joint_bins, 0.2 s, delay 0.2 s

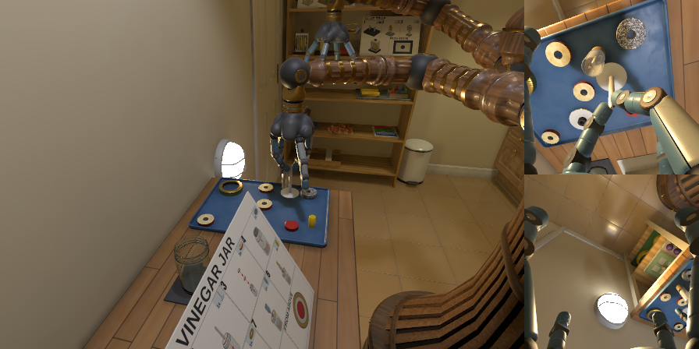R joints 55 109 -80 94 110 -99 -48, 688 -320 359, 0 0 -100, 0 100 0, 195, tips 0 -110 179, 109 0 179, 0 109 179, -109 0 179. L joints -61 89 87 112 -90 -93 -7, 631 162 150, 0 0 -100, -71 -70 0, 5, tips 0 12 178, 118 0 176, 0 -12 178, -118 0 176. Torso joints 318. Base. Camera 299 912 586, 44 -75 -50, -87 -50 -2

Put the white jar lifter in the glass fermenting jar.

128 128 128 128 128 128 128 255 128 128 128 128 128 128 128 128 128 128 128 128 132 128 127 126 127 127 126 0 128 128 128 128 128 128 128 128 128 128 128 128 128 128 128 128
